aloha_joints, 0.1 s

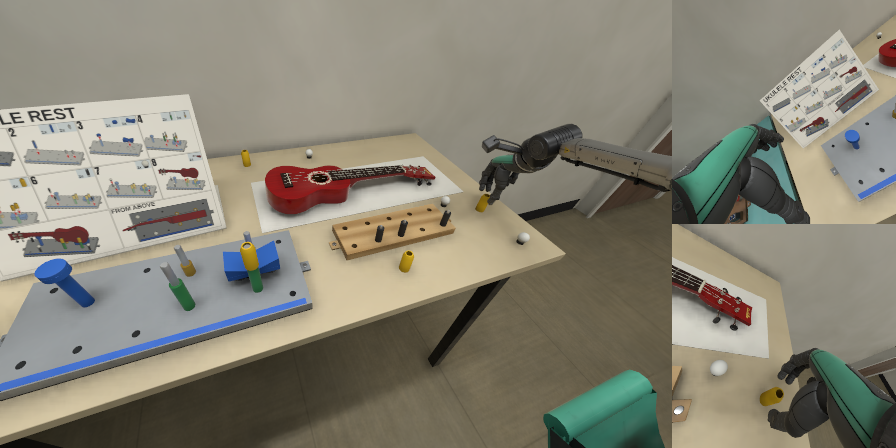R joints 104 77 -112 68 -99 42 -152, 544 -626 57, -1 0 -100, 87 -50 -1, 44, tips 15 17 125, 24 76 126, 6 77 125, -10 40 66, -22 39 59. L joints 4 90 36 109 89 -86 19, 448 419 325, 0 -1 -100, -100 0 0, 96, tips 15 12 123, 21 -106 124, 4 -106 125, -13 -107 122, -28 -104 102. Torso joints 236. Base. Head -20 36. Camera 140 -30 471, 68 -28 -68, -34 -94 5
[0.075, 1.575, 0.625, 1.897, 1.554, -1.494, 0.332, 1.00, 0.015, 0.012, 0.123, 0.021, -0.106, 0.124, 0.004, -0.106, 0.125, -0.013, -0.107, 0.122, -0.028, -0.104, 0.102, 1.812, 1.346, -1.957, 1.179, -1.732, 0.734, -2.653, 0.46, 0.015, 0.017, 0.125, 0.024, 0.076, 0.126, 0.006, 0.077, 0.125, -0.010, 0.040, 0.066, -0.022, 0.039, 0.059, 0.236, 0.000, 0.000, 0.000, -0.347, 0.627]

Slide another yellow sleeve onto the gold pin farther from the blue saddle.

[0.076, 1.573, 0.626, 1.898, 1.553, -1.495, 0.332, 1.00, 0.015, 0.012, 0.123, 0.021, -0.106, 0.124, 0.004, -0.106, 0.125, -0.013, -0.107, 0.122, -0.028, -0.104, 0.102, 1.760, 1.325, -1.967, 1.153, -1.719, 0.676, -2.641, 0.36, 0.015, 0.022, 0.125, 0.024, 0.070, 0.126, 0.006, 0.072, 0.125, -0.010, 0.040, 0.066, -0.021, 0.039, 0.059, 0.236, 0.000, 0.000, 0.000, -0.347, 0.627]
